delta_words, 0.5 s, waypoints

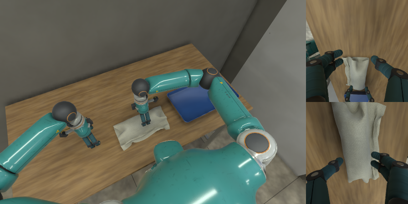R -28 780 410, 1 100 -3, 43 -2 -90, 65, tips 0 -41 146, 12 40 146, -12 40 147. L -239 729 285, 13 99 6, -43 0 90, 65, tips 0 41 145, 12 -41 146, -12 -40 146. Base. Camera 869, 3 84 54, 100 -4 0

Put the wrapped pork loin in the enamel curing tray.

R left 7 down 4 away 5 open 39t500480500i500520500m500520500 L right 0 close 1t500500500i500500500m500500500 B500500500
